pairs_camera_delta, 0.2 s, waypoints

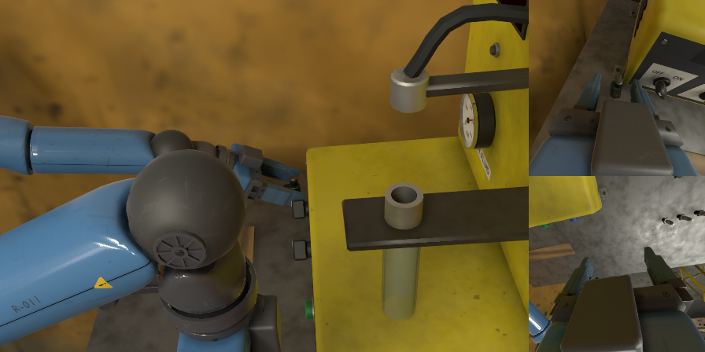R -23 190 518, 11 76 64, -2 65 -76, 94. L 51 19 1038, 91 26 32, 9 63 -77, 55. Camera 738, -12 -76 -64

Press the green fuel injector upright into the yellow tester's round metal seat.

L: position x=+0 y=+0 z=+0 rotation rx=+0.0 ry=+0.3 rz=-0.4 grip=-40
